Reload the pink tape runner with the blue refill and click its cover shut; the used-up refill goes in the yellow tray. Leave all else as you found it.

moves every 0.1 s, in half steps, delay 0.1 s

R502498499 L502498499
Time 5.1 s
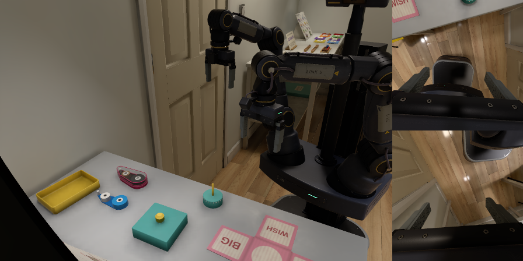C527 R518585508500600500567500425110e576552555 L543606429500600500433500575110e621555433

R503496501 L502496499
R503488501e500490500 L503488501e500490500
R503476501e500476500 L503478501e500476500
R502468499e500466500 L503468501e500466500
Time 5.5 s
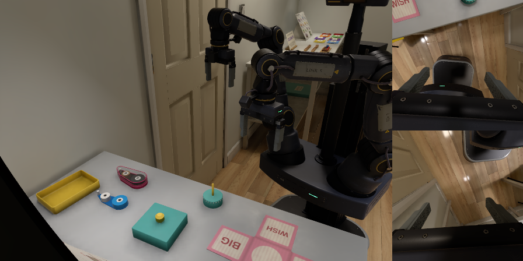C527 R518583509500600500567500425110e576551555 L543604429500600500433500574110e621554433

R504460499e500462500 L502460499e500462500
R504450499e497458499 L502450499e500460500
R503448501e497458499 L502448499e498460501
R503450501e497458499 L502450499e500458500
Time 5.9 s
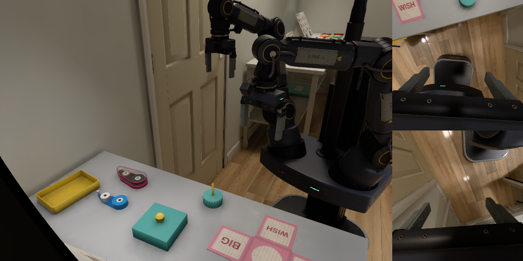C527 R519573508500600500567500425110e575543555 L543594429500600500433500574110e621546433

R502458499e500460500 L503458501e500460500
R502458499e500460500 L504458501e500458500
R502460499e500460500 L504460501e500460500
R503458501e500460500 L502458499e500460500
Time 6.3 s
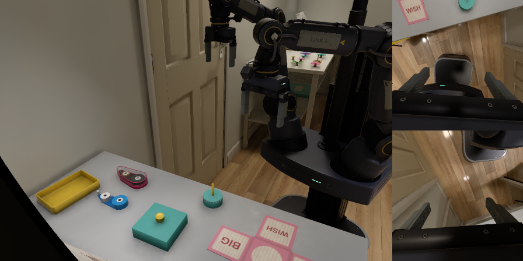C527 R518564508500600500567500425110e575534555 L543585429500600500433500574110e621537433

R504458501e500460500 L502458499e500460500
R504460501e500460500 L503460501e500460500
R502458499e500460500 L503458501e500460500
R502456499e499458498 L502456499e500458500
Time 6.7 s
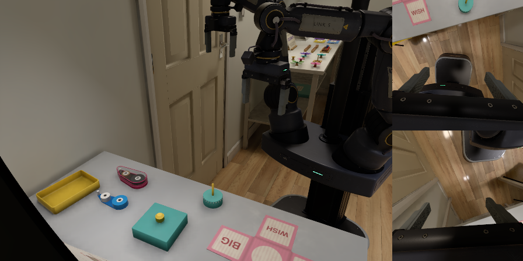C527 R519555508500600500567500425110e575525555 L543576429500600500433500574110e621528433

R502456499e500458500 L502458499e500458500
R504460501e501460502 L503460501e500460500
R504460501e501460502 L503460501e500460500
R503458501e500460500 L504458499e500460500
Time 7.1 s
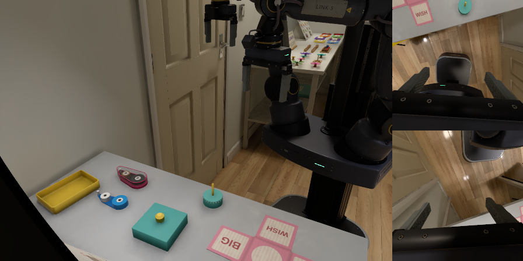C527 R519546508500600500567500425110e575516555 L543567429500600500433500574110e621519433

R502458499e499460498 L504460499e500460500
R502460499e500460500 L503460501e500460500
R503460501e500460500 L503460501e499460498
R504464501e503460501 L502462499e501460497
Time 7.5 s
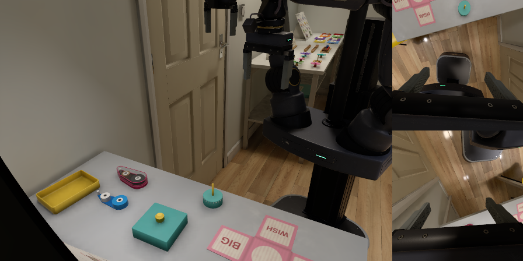C527 R518537508500600500567500425110e575507555 L543558429500600500433500575110e621510433

R504470499e505460503 L504470499e502460499
R502482499e503474501 L504482501e502474499
L503492501
hold
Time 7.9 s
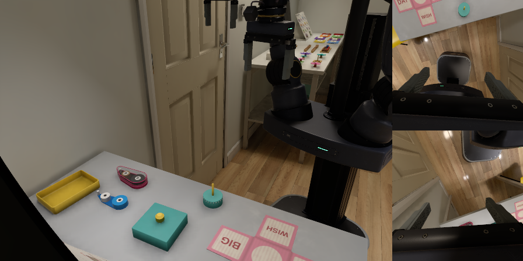C527 R518532508500600500567500425110e576499555 L543553429500600500433500575110e621502433

hold
R504496501
hold
B501499501
B505494505
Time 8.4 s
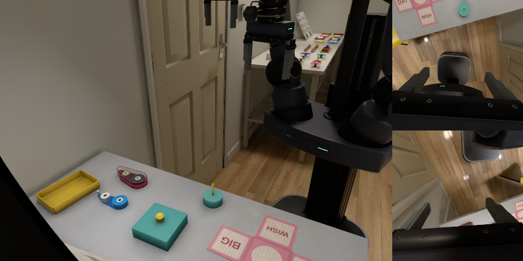C527 R518532508500600500567500425110e576499555 L543553429500600500433500574110e621502433

B513486513
B522477522
B529470529
B535464535
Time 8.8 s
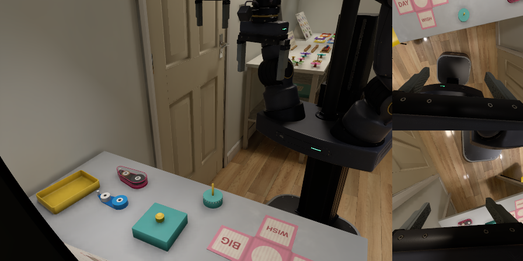C527 R508532504500600500570500429110e565499554 L537553426500600500430500571110e616502433

B540459540
B542456542
B544455544
B543456543
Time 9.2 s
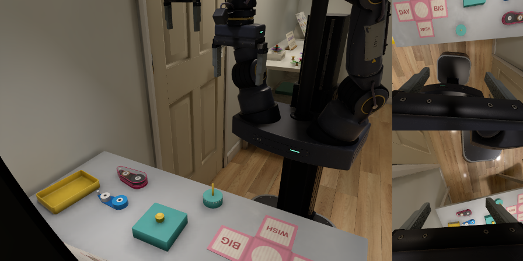C527 R483532490500600500579500438110e535499547 L521553416500600500421500562110e599502433

B540459539
B535464535
B528471529
B520479521
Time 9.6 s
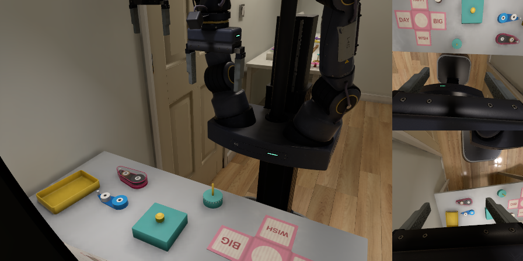C527 R461532474501600500585500448110e506499536 L507553405501600500415500552110e583502431

B511488511
hold
hold
hold
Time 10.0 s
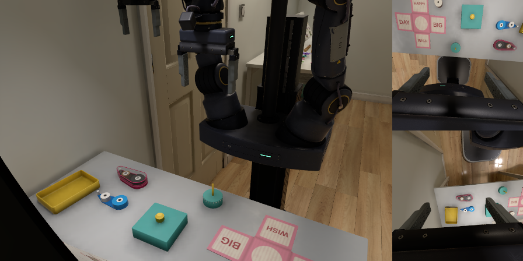C527 R456532470500600500587500450110e496499532 L505553402500600500413500550110e578502430

hold
R489526487498488501460 L480520502498512501464
R482552477496476501460 L464540506495524504500
R481576468496468501460 L454558513493536504500
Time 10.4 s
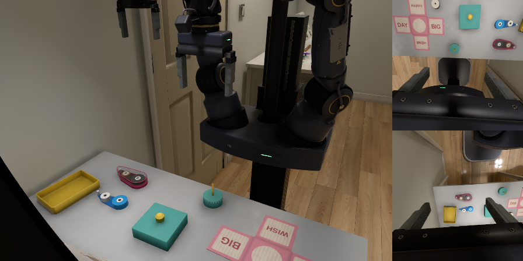C527 R455536468500600499590500456110e496499532 L502556403500600499417500555110e576502430

R487588466495460504500 L451566518492542507500
R489594466493456504464 L451572523492546509500
R488594464492456502500 L451572523493546511500
R488594462494458500500 L448572521493546511500
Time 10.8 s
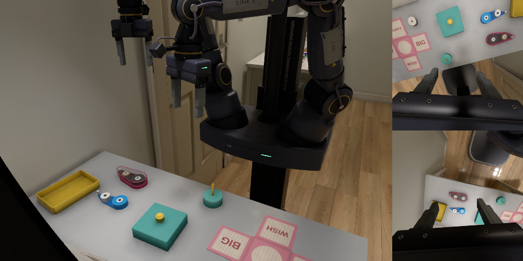C527 R451555460499600496599500484070e494499530 L491571406494600495438500579074e571505429

R490594463494458500500 L448570521493546511500
R490594463492456501500 L449570523496546512500
R488596464492456501500 L449572525497546511500
R488594464494458500500 L451570523497544511500
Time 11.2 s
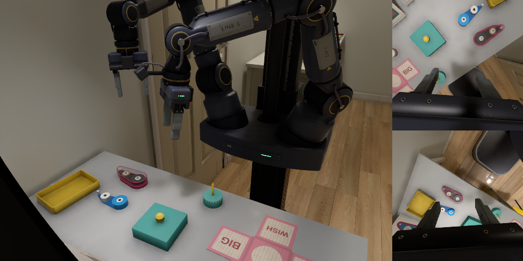C527 R448577452502600491598499517068e488499523 L479587412484599495470500595074e564509426

R490592463494458500500 L451568524497544511500
R490594463493456498500 L450570527498546513500
R489592466493458498500 L451570524500544513500
R491594465493458498500 L452570526502544512500
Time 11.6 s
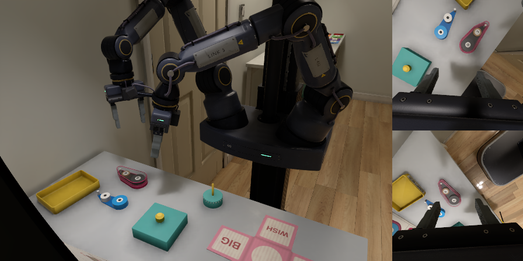C527 R444598444507599488588499548068e478501511 L467603417475597501504500600074e556516421

R491592465495458497500 L451568524502544512500
R490592463495456497500 L450570527502546512500
R491588465495460497500 L454566526504542511500
R493576473497466497500 L463556523505536509500
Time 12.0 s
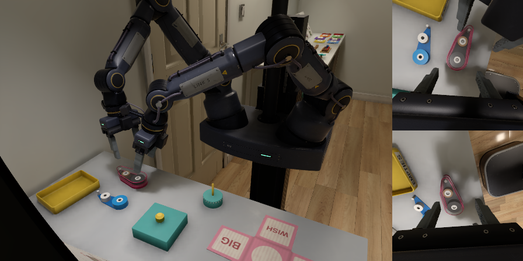C527 R442619436514598488567500574068e464510498 L456619423469594513538500593074e547529415

R496554480497474497500 L471540516502526508500
R501528489497486499500 L487520511502514506500
L497504505
hold
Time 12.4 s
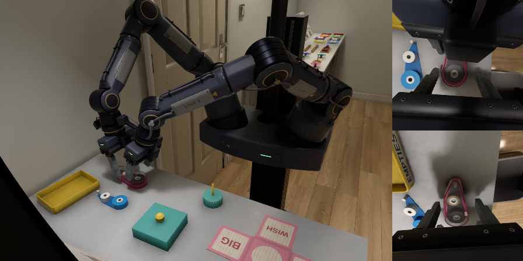C527 R441630432518598489554499584068e456519491 L450627426468593520552500585074e541540411

R501498502 L503498501500500500500
hold
R502498499 L502498499
R504498492 L503498491
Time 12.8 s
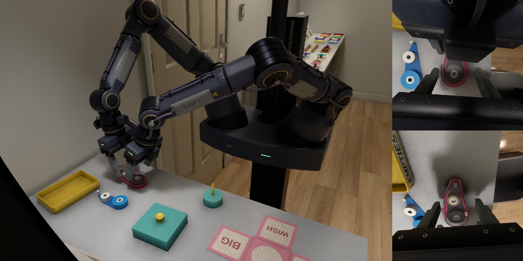C527 R440630432518598489555500584068e456519491 L450627426468593520552500585074e541541411

R504500486500498500500 L503502484
R503514489 L503516489
R503528495 L503530497
R503530501499500503500 L504532501
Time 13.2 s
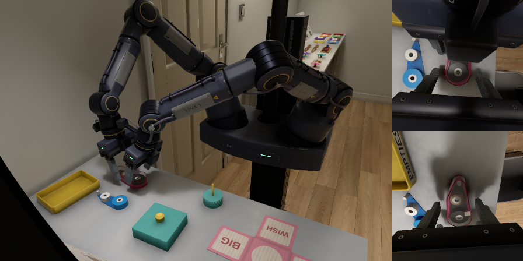C527 R441632430518598489554500584068e455520489 L450629423468593520552500585074e541542410

R503524501 L504524501
R504510501 L503512501
R503502501500500500500
hold
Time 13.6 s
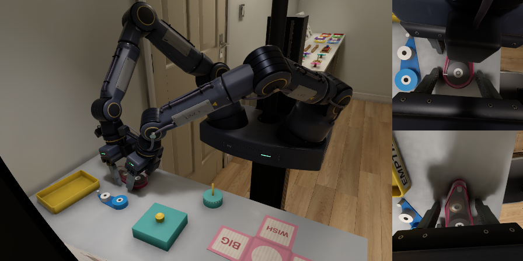C527 R441636430517598489554500584068e453523487 L450634424468593520552500585074e540545410

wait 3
L504496501
hold
L504496501
hold
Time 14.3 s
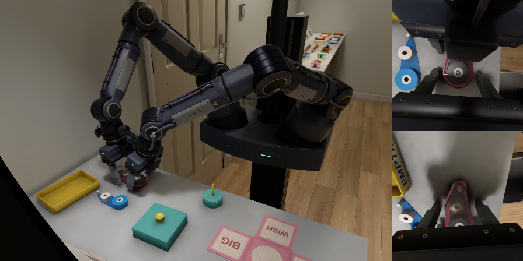C527 R441636430517598489554500584068e453523487 L451634423468593520552500585074e540545410

L503498501
R503500501500500500473 L503498501500502500471
hold
hold
R502500499
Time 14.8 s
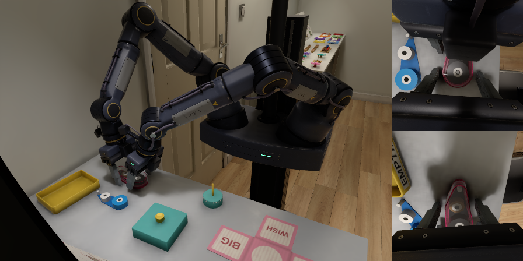C527 R441636430517598489554500584061e453523487 L451633424468593520553500585074e540544409

hold
hold
R502500499500500500492
R502508499
R502514499 L501494502
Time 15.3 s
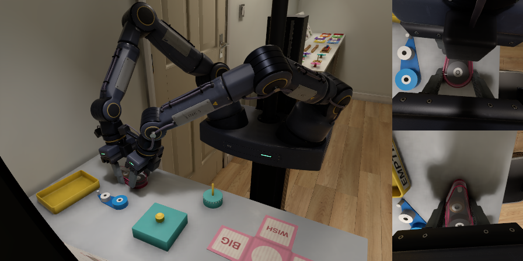C527 R441636430517598489554500584046e453523487 L451633424468593520553500585056e540545409

R502522499 L501490502
R502526499 L501484502
R502528499 L501478502
L499474503501500502500
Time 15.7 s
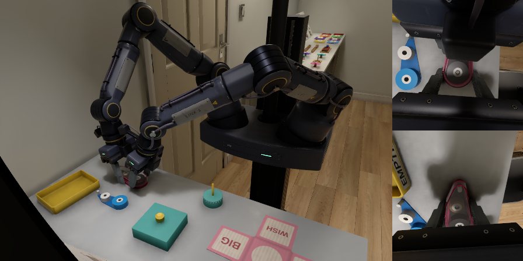C527 R441636430518598489554500584047e453523487 L451633424469593519553500585056e540545410

R503520501 L499478503
R503512501 L501484502
R503510501
L501488502
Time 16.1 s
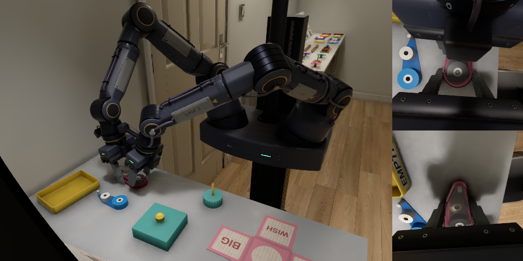C527 R441636430518598489554500584046e453523487 L451632424469593519553500585056e540544410

hold
R504508501
R504508501501500502519
hold
hold
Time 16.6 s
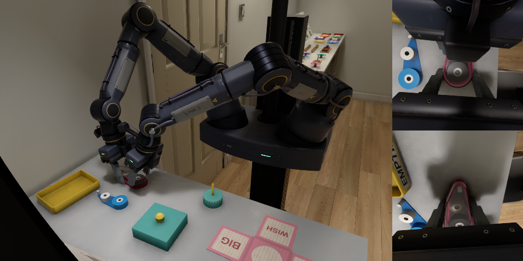C527 R441636430518598489554500584046e453523487 L451632424469593519553500585056e540543410

hold
hold
hold
hold
L503490501
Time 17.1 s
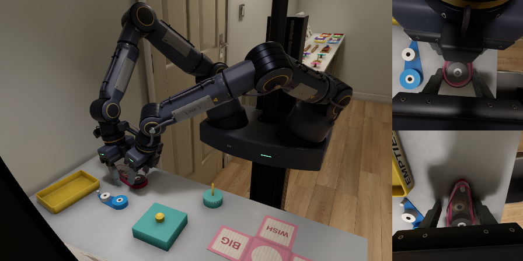C527 R440636429517598488554501584064e453523486 L450631424468593520553500585056e541543410

L503478501
L503466501
L506462498
L518460492500502500500
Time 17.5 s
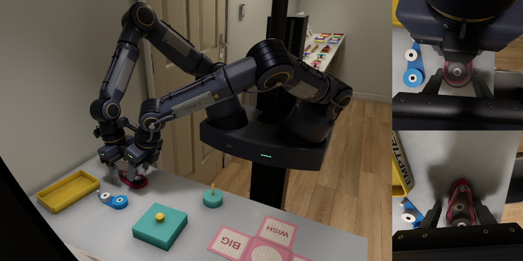C527 R440636429517598488554501584064e453523486 L450627424468593520553500585056e541541410

L535466484
L558484471501504502500
R509508508502500499500 L579498457501508502500
R514502504506500506500 L587492450503506501500
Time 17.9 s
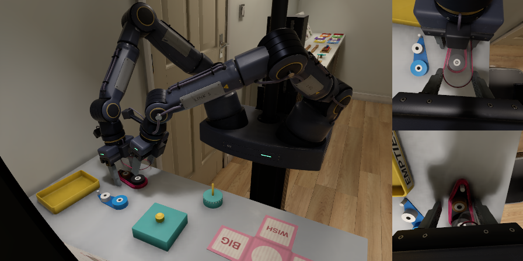C527 R440636429517598488554501584064e453523486 L458620420468592520554500584056e549535407

R523496499511498513500 L582478448503504501500
R532488488513498519500 L572470438503500503500
R532480481514498523500 L562472427503498503500
R532486481509498516500 L554486421503496503500
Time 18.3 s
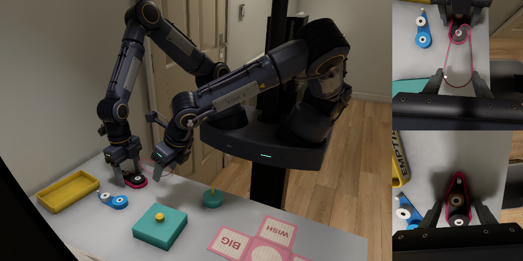C527 R444636428508600495553500585065e458520481 L475617407466591523556500583056e566530398

R532494483505500509500 L548498417501494504500
R520498491501500504500 L540506430501494502500
R508498498 L532506450501496502500
L518504477
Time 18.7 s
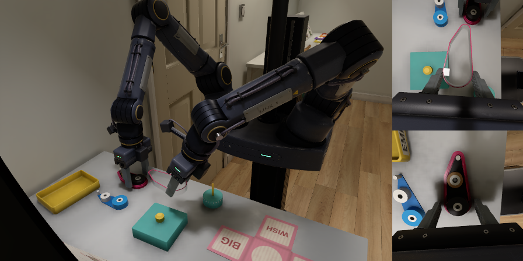C527 R450634424500600500552500585065e464517476 L485616390464590523553500585056e577531392

L506500494
hold
hold
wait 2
R503498501 L501500502
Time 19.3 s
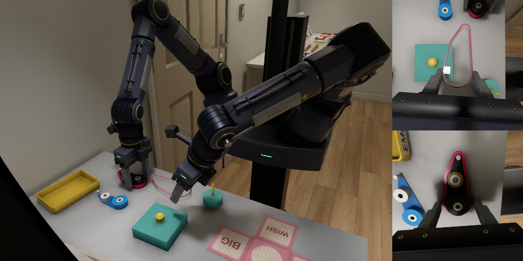C527 R449634424500600500552500585065e464517476 L487616387463590523553500585056e579532391

R504498501
L501500502
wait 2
R501498502500500500470
hold
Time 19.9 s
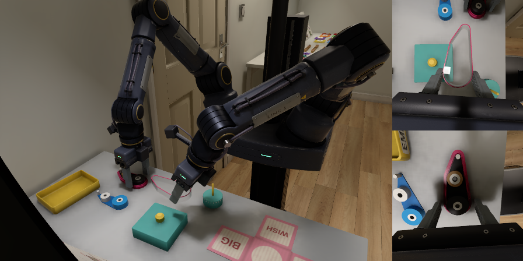C527 R450634424500600500552500585065e465517476 L487616387463590523553500585056e578532391

hold
hold
hold
hold
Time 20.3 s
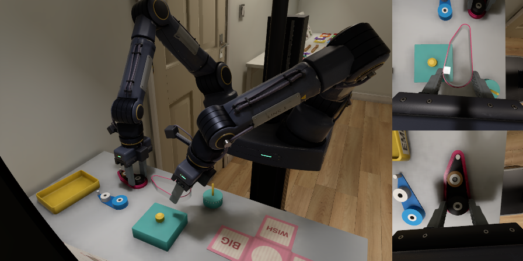C527 R450634424500600500552500585042e464517476 L487616387463590523553500585056e578532391

hold
R503490501
R503480501500500500490
R503472501
R500466500
R492458501500492500500
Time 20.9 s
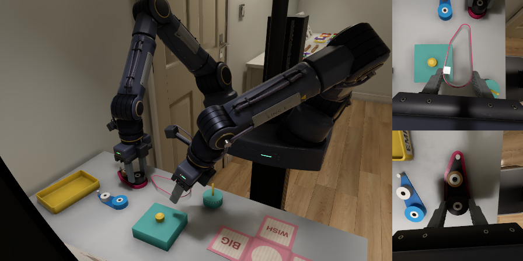C527 R450630424500600500552500585042e465516478 L487616387463590523553500585056e578532391

R481452500500484500500
R461460498500468500500
R443474493500454500500
R432482493500448500500
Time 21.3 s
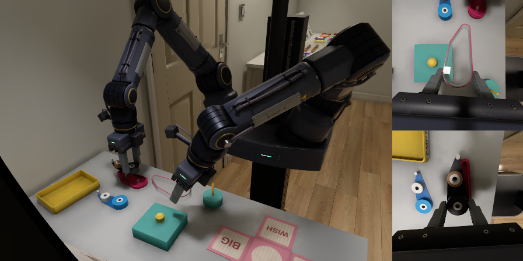C527 R445621424500600500540500592042e465514482 L487616387463590523553500585056e578532391

R429484494500448500500
R429488494500448500500
R429494494501448502500
R429500494499446503500
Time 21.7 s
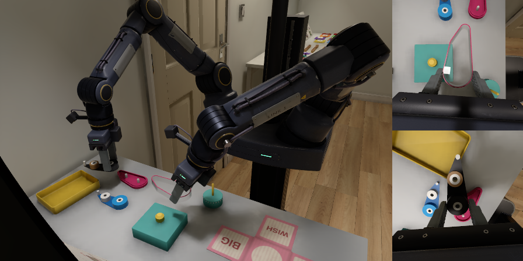C527 R429618422501600500501500600042e458519483 L487616387463590523553500585056e578532391

R429508494498446501500
R430516493500448500500
R435522494500448500500
R450524495498456501500
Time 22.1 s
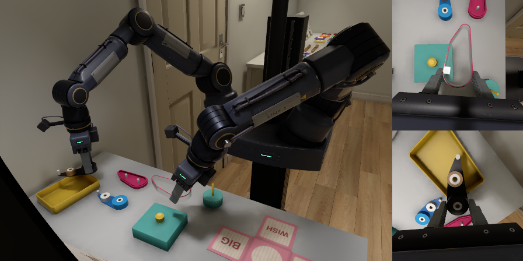C527 R413620421501600501462500592042e450528482 L487616387463590523553500585056e578532391

R466522499499468503500
R485512499499484503500
hold
hold
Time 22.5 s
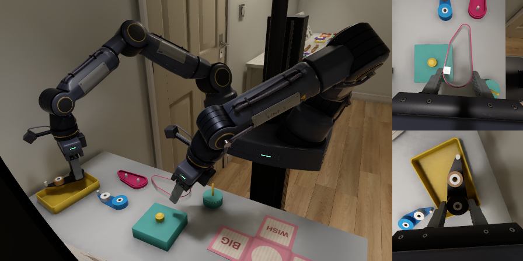C527 R405625420500600500440500580042e446535480 L487616387463590523553500585056e578532391

R503498501
R502500499
R501508491
R501518485
R503530489
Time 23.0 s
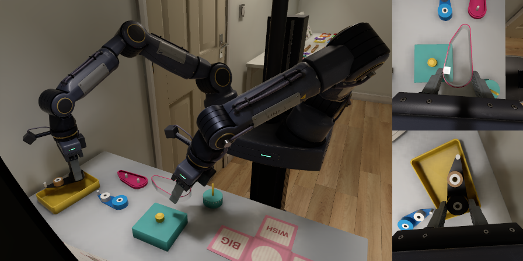C527 R405626419500600500440500580042e446536480 L487616387463590523553500585056e578532391

R501532496
R503528501
R503518501
R503508501
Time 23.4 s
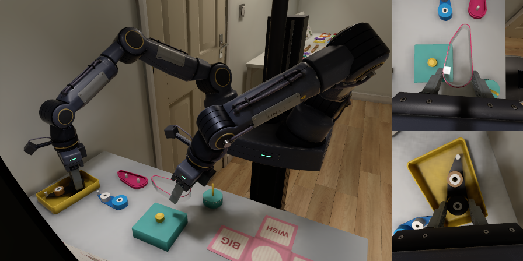C527 R404632418500600500440500580042e444540477 L487616387463590523553500585056e578532391

hold
hold
R503500501500500500516
hold
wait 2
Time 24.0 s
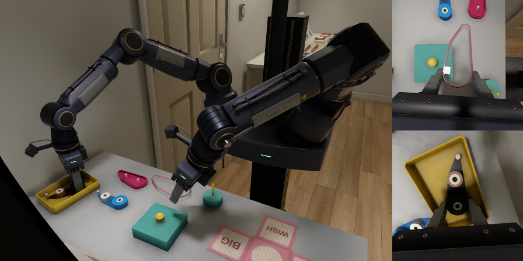C527 R405634418500600500440500580042e444541477 L487616387463590523553500585056e578532391

hold
hold
R503492501
R503484501
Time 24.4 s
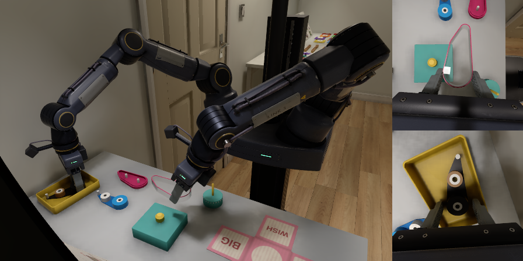C527 R405634418500600500440500580058e444541477 L487616387463590523553500585056e578532391

R502478499
R502474499
R506466500500504500500
R516452497500512500500
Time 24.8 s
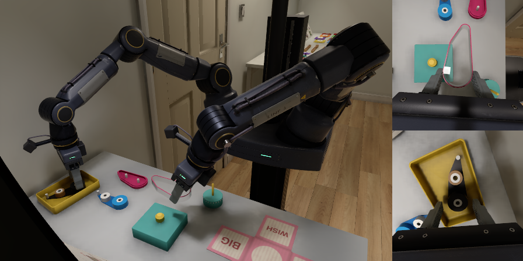C527 R405629418500600500441500580058e445539478 L487616387463590523553500585056e578532391

R532452489500526500500
R553462481500542500500
R568472476500552500500
R575478471500556500500
